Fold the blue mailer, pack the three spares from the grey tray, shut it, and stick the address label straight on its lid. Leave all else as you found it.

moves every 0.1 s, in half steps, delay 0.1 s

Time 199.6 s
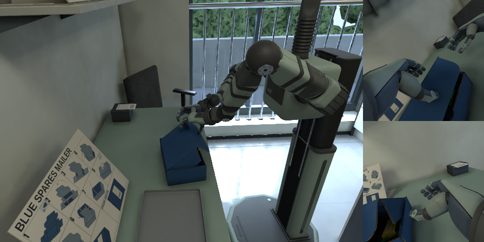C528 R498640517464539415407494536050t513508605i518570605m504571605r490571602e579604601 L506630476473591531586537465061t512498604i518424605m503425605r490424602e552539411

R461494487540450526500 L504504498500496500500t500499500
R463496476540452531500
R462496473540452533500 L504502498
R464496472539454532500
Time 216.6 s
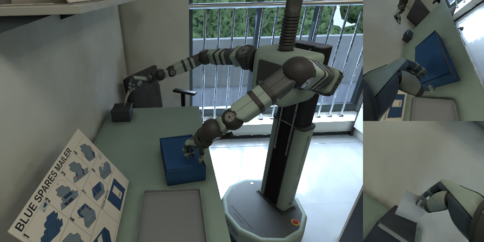C528 R420626585441572464423436498000t513535603i514543605m505538553r492535548e534588616 L508639434500600500558500418030t512482605i517440605m503439606r490439602e581552419

hold
hold
hold
B501503496
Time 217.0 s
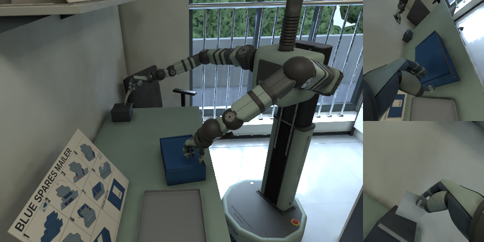C528 R420626585441572464423436498000t513535603i514544605m505538553r492536547e534587616 L508638434500600500558500418030t512482605i517440605m503439606r490439602e581552419

B504512484
B508524466
B512536450
B514544440
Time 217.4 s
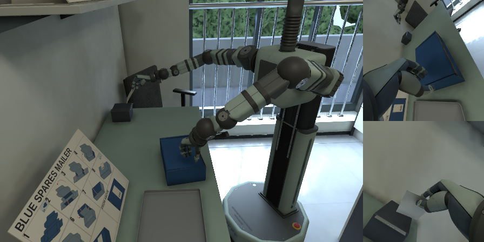C528 R426626592439572468423436503000t513535603i514544605m505538553r492536547e539587615 L504638436500600500552500415030t512482605i517440605m503439606r490439602e577552416

B516548435
B517548434
B516544438
B513537448
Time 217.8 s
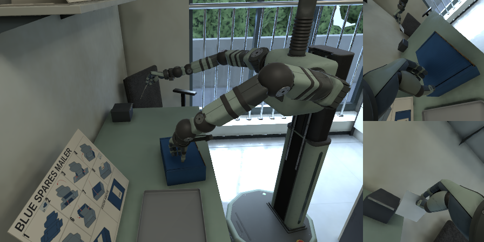C528 R445625606433572481425436517000t513535603i514544605m505538553r492536547e561587609 L492639438500600501535501406030t512482605i517440605m503439606r490439602e560552405

B509527462
B505515479
hold
hold
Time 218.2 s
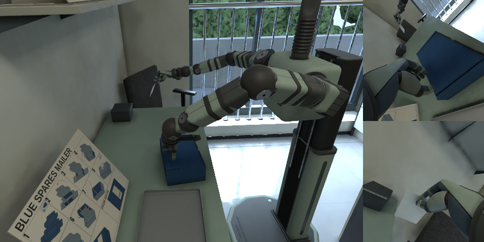C528 R455625612432572487427436525000t513535603i514544605m505538553r492536547e573588602 L485639440500600501525501403030t512482605i517440605m503439606r490439602e548552401

hold
hold
hold
hold
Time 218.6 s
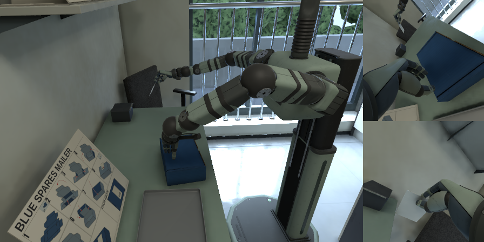C528 R455626613432572487427436525000t513535603i514544605m505538553r492536547e573588603 L485638442500600500526500403030t512482605i517440605m503439606r490439602e548552401

hold
hold
hold
R517496449499496502500
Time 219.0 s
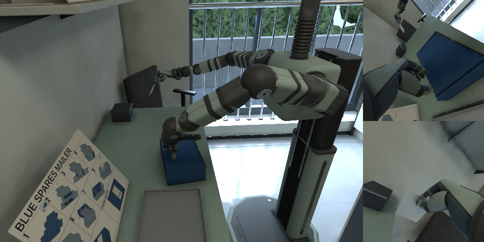C528 R455626613432572487427436525000t513535603i514544605m505538553r492536547e573587603 L486638441500600500526500403030t512482605i517440605m503439606r490439602e548552401

R529496397498492503500
R536494375498492506500
R535494377498492506500t503508497i502491496
R535496380498490503500t503510496i502490495
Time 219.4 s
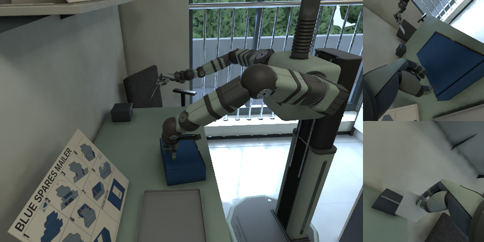C528 R461625592431570483428434522000t513535603i514544605m505538553r492536547e577585605 L486638441500600500526500403030t512482605i517440605m503439606r490439602e548552401

R534496381498490503500t503508497i501492496
R533496379497490505500t502510497i501490496
R533496379497490505500t502505498i501494498
R535496377498490506500e479530489
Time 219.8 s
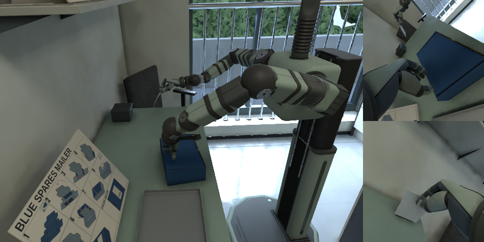C528 R468625567430567477429433519000t513535603i514544605m505538553r492536547e578585605 L485638441500600500526500403030t512482605i517440605m503439606r490439602e548552401

R533496379498490506500e478538486
R535498380498490503500
R535496380497490505500
R533496379497490505500
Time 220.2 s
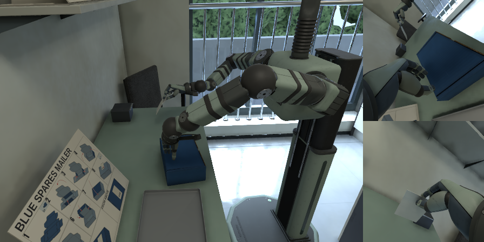C528 R475624541430565471430430515000t513535603i514544605m505538553r492536547e574592602 L485638441500600500526500403030t512482605i517440605m503439606r490439602e548552401

R533496379497492505500
R535496377498492506500e453576443
R535498380500490504500e455578433
R535496380500490504500e456576421
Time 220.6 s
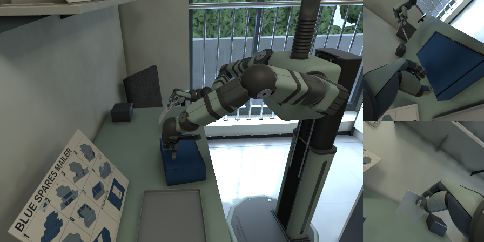C528 R482623515429561465431428512000t513535603i515544605m505538553r492536547e564605593 L485639441500600500526500403030t512482605i517440605m503439606r490439602e548552401

R536494378498490506500e457576408
R535498380497492505500e465574399
R534498381497492505500e473566392
R534502386498492506500e483556394
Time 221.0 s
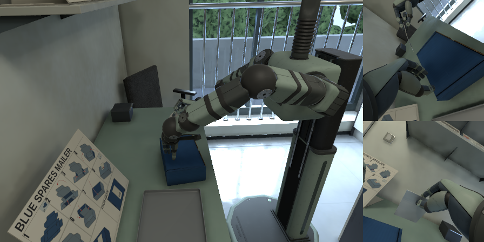C528 R489622490430558459433426509000t513535603i515544605m505538553r492536547e556621574 L485638441500600500526500403030t512482605i517440605m503439606r490439602e548552401

R534514393498492506500e494546403
R525540433498494506500e508534443
R519564471500498507500e520524480
R516564498e522518500
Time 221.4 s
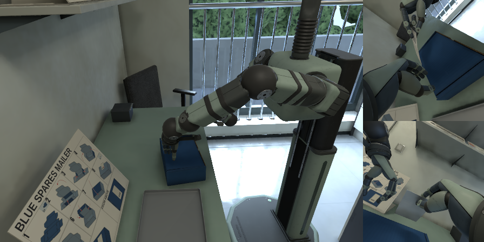C528 R495629471430555455436423507000t513535603i515544605m505538553r492536547e555631555 L486639441500600501526501403030t512482605i517440605m503439606r490439602e548552401

R514548504499498502500
R509526504
hold
hold
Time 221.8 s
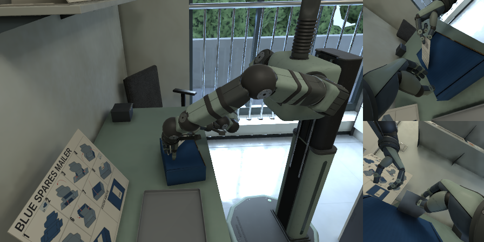C528 R497637471429554454437423507000t513535603i515544605m505538553r492536547e558634555 L486638441500600500526500403030t512482605i517440605m503439606r490439602e548552401

hold
R502498501
hold
R501500503
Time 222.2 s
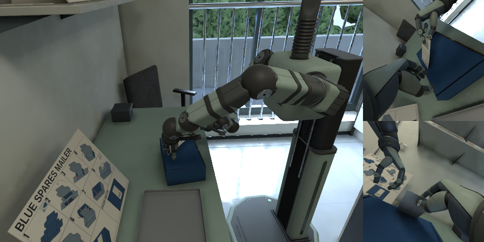C528 R497637471429554454437423507000t513535603i515544605m505538553r492536547e558634555 L485639441500600500526500403030t512482605i517440605m503439606r490439602e548552401

hold
R501500503
hold
hold
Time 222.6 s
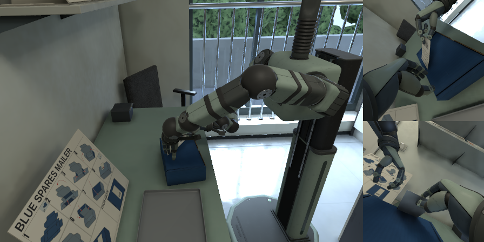C528 R497637472429554454437423507000t513535603i515544605m505538553r492536547e558634555 L486639441500600500526500403030t512482605i517440605m503439606r490439602e548552401

hold
R505508503497500501500 L500502533
R507516507 L495506566
R509522508 L493506584500498500500
R512522508t503506498 L493506581
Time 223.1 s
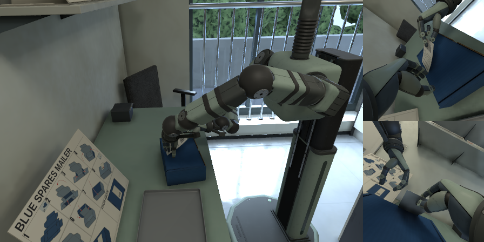C528 R497639472429553454437423507000t513535603i515544605m505538553r492536547e559634556 L485639447500600501526501403030t512482605i517440605m503439606r490439602e546553405

R515524503 L494512575
R514526500 L496518564
R513526499 L498524551
R513524501 L498528539
